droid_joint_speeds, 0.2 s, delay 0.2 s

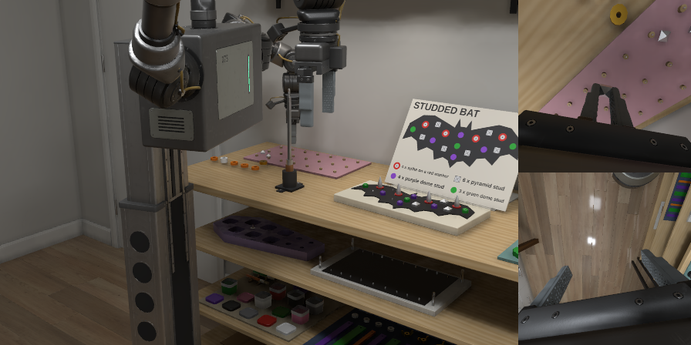R joints -27 142 34 98 -77 43 131, 476 -417 450, 0 0 -100, 0 100 0, 110. L joints 79 127 -109 104 -62 0 83, 37 692 102, 0 0 -100, -29 96 1, 17. Torso joints 783. Base. Camera 804 -1465 679, -37 88 -29, 92 38 -2

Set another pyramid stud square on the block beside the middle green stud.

[-0.01, 0.00, 0.00, -0.01, 0.01, -0.01, 0.00, 0.00, 0.07, -0.42, 0.10, 0.41, -0.18, -0.23, 0.51, 1.00, 0.004, 0.000, 0.000, 0.00]
